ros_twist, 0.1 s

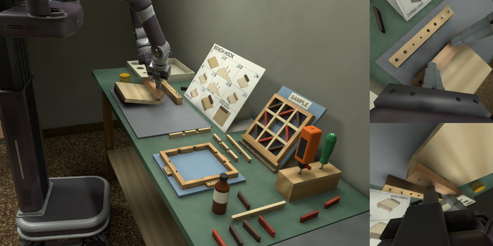R 482 4 88, 3 45 -89, -91 38 15, 0. L 459 101 89, 22 -39 -89, -66 -74 16, 0. Base. Camera 323 -1449 637, 18 87 -45, 98 -17 6

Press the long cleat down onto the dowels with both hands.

right_twist: {linear: {x: -0.011, y: -0.005, z: -0.034}, angular: {x: 0.00, y: 0.00, z: 0.00}}
right_gripper: {position: 0.000}
left_twist: {linear: {x: -0.009, y: -0.005, z: -0.034}, angular: {x: 0.00, y: 0.00, z: 0.00}}
left_gripper: {position: 0.000}
cmd_vel: {linear: {x: 0.000, y: 0.000}, angular: {z: 0.00}}
